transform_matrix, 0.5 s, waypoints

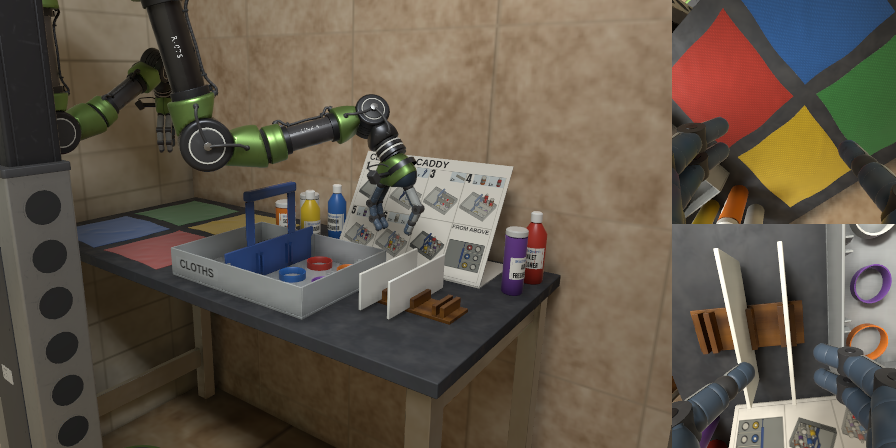R 426 -521 167, 0 0 -100, 0 100 0, 49, tips 0 -33 145, 12 33 147, -12 32 147. L 429 271 273, 0 0 -100, 70 71 0, 92, tips 0 55 145, 12 -54 146, -12 -54 146. Base. Camera -559 -1154 489, 75 60 -26, 63 -78 0
right matrix: -1.000 0.003 0.001 0.426 0.003 1.000 0.002 -0.521 -0.001 0.002 -1.000 0.167; gripper: 0.049; thumb: 0.000 -0.033 0.145; index: 0.012 0.033 0.147; middle: -0.012 0.032 0.147
left matrix: -0.709 0.705 -0.003 0.429 0.705 0.709 0.004 0.271 0.005 0.001 -1.000 0.273; gripper: 0.092; thumb: 0.000 0.055 0.145; index: 0.012 -0.054 0.146; middle: -0.012 -0.054 0.146
base: 0.000 0.000 0.000

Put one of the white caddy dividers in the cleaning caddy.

right matrix: -1.000 0.004 0.000 0.426 0.004 1.000 0.005 -0.475 0.000 0.005 -1.000 0.167
left thumb: 0.000 0.056 0.145
base: 0.000 -0.038 0.001
